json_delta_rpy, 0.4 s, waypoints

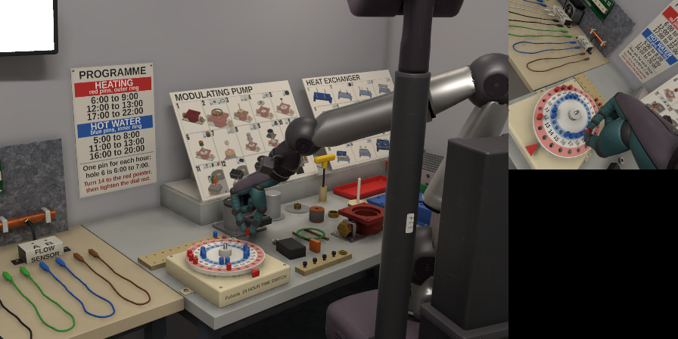R 284 284 112, 1 0 -100, 77 64 1, 0, tips 15 36 124, 16 56 126, 7 45 63, -10 42 56, -22 42 51. Base. Camera -823 703 585, 89 -35 -28, -36 -93 1

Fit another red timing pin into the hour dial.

{"arm": {"position": {"x": -24.7, "y": -18.1, "z": -32.1}, "rotation": {"roll": -0.6, "pitch": 0.4, "yaw": -2.5}, "thumb": {"thumb_x": 1.5, "thumb_y": 10.1, "thumb_z": -3.1}, "index": {"index_x": 1.7, "index_y": -10.7, "index_z": -3.9}, "middle": {"middle_x": 0.0, "middle_y": 0.0, "middle_z": -0.1}, "ring": {"ring_x": -0.1, "ring_y": 0.2, "ring_z": -0.1}, "little": {"little_x": 0.3, "little_y": 0.0, "little_z": -0.1}}}
